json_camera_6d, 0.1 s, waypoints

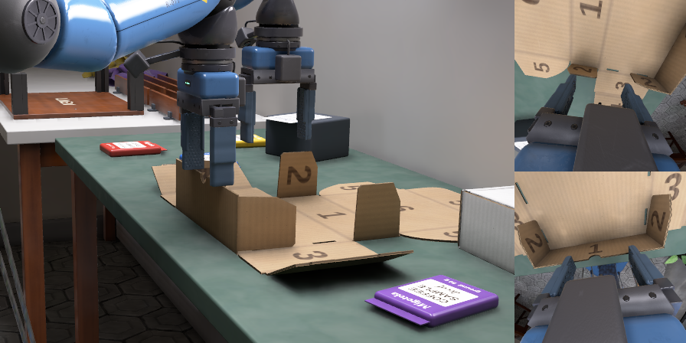R -64 -5 1060, -2 98 21, 40 20 -90, 94. L 27 -57 1221, -2 98 21, -92 7 -39, 80. Base. Camera 300, 2 -98 -21
{"right": {"position": [-0.064, -0.005, 1.060], "rotation": [0.917, -0.069, 0.393, 0.399, 0.197, -0.896], "gripper": 0.094}, "left": {"position": [0.027, -0.057, 1.221], "rotation": [0.393, 0.201, -0.897, -0.919, 0.065, -0.388], "gripper": 0.080}, "base": [0.000, 0.000, 0.000]}

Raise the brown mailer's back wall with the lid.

{"right": {"position": [-0.064, 0.006, 1.064], "rotation": [0.920, -0.066, 0.386, 0.392, 0.202, -0.898], "gripper": 0.094}, "left": {"position": [0.062, -0.060, 1.236], "rotation": [0.395, 0.200, -0.896, -0.918, 0.067, -0.390], "gripper": 0.080}, "base": [0.000, 0.000, 0.000]}
